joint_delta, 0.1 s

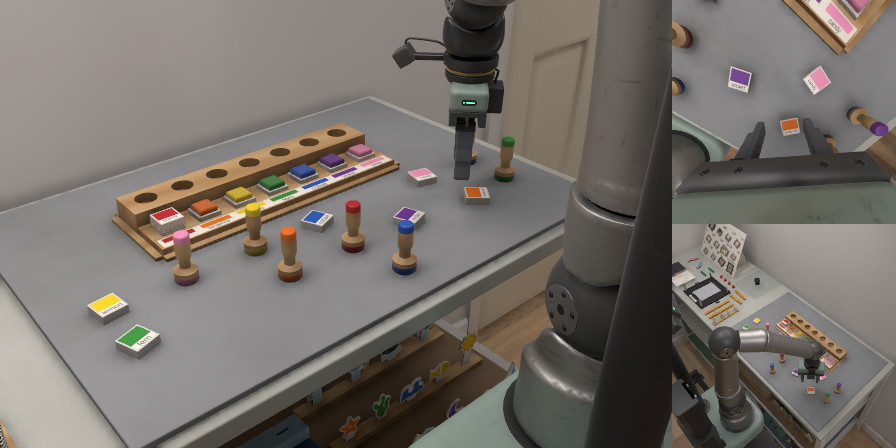R joints 20 -1 -5 125 0 55 -67, 359 -149 934, 0 0 -100, 67 -74 0, 54. Torso joints 401. Camera -229 556 1371, 67 -54 -51, -64 -77 -1

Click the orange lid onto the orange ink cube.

R520511479511500478411500
